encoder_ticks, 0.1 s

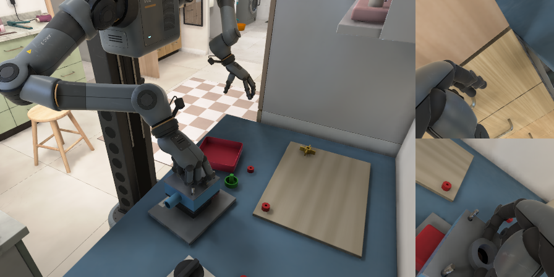R joints -21 60 -2 126 29 -60 47, 463 -406 102, 0 0 -100, 97 -24 0, 21, tips 17 20 107, 26 70 108, 6 44 71, -13 40 63. L joints 15 92 -52 141 -162 53 -97, 345 236 47, 1 0 -100, -100 0 -1, 96, tips 17 13 122, 29 -106 123, 6 -107 125, -18 -107 121. Torso joints 767. Camera 727 -861 580, -36 75 -56, 90 44 1
1813,2733,2022,3477,2373,1361,2581,21,17,20,107,26,70,108,6,44,71,-13,40,63,2214,3098,1454,3653,209,2646,947,96,17,13,122,29,-106,123,6,-107,125,-18,-107,121,767

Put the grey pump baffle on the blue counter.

1811,2742,2038,3491,2389,1346,2581,5,18,30,105,25,60,105,6,44,69,-13,40,61,2214,3098,1454,3653,209,2647,948,96,17,13,122,29,-106,124,6,-107,125,-18,-107,121,767
